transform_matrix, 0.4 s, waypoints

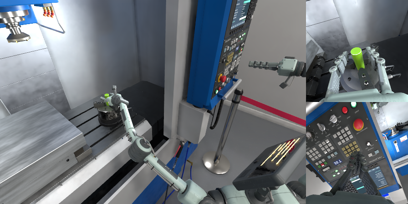R 515 -112 317, 68 73 -11, -50 56 66, 0. L 773 701 15, 78 54 -31, 57 -82 0, 59. Camera -219 432 642, 82 -5 -57, -7 -100 -2
right matrix: -0.539 -0.502 0.676 0.515 0.389 0.564 0.728 -0.112 -0.747 0.655 -0.109 0.317; gripper: 0.000
left matrix: 0.250 0.568 0.784 0.773 0.175 -0.823 0.540 0.701 0.952 0.002 -0.305 0.015; gripper: 0.059

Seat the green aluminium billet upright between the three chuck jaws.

right matrix: -0.539 -0.502 0.676 0.515 0.389 0.564 0.728 -0.112 -0.747 0.656 -0.109 0.317
left matrix: 0.254 0.568 0.783 0.699 0.182 -0.823 0.538 0.652 0.950 0.006 -0.312 0.051
